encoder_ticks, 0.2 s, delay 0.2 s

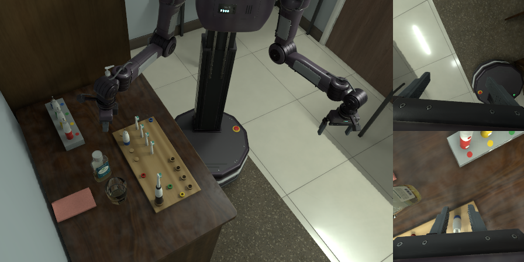R joints -5 5 33 102 5 -96 45, 369 -488 136, 1 -15 -99, -99 -13 0, 37. L joints 0 0 37 96 1 -97 -38, 375 457 106, 0 0 -100, 0 -100 0, 110. Torso joints 843. Base. Camera 1217 -239 1256, -59 8 -80, 4 100 7
1995,2109,2423,3206,2105,961,2563,37,2051,2052,2471,3144,2059,948,1614,110,843,0,0,2048

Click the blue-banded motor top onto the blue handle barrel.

1935,2066,2348,3299,2035,953,2602,37,2051,2052,2471,3144,2059,947,1614,110,842,0,0,2048
